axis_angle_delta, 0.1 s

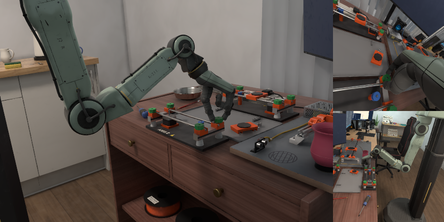R 553 -85 88, -2 2 -100, 87 -49 -3, 11, tips 16 35 148, 23 77 149, 8 54 75, -13 52 68. Base. Camera -92 -809 412, 50 81 -30, 84 -54 -6

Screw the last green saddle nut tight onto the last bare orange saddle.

position: 0.0 -0.1 0.1; rotation: 0.00 0.00 -1.00 6.5; gripper: 0.0; thumb: 0.9 2.7 -0.9; index: 0.3 -2.4 -0.9; middle: 0.0 -0.1 0.1; ring: 0.0 -0.1 0.0
base: 0.0 0.0 0.0
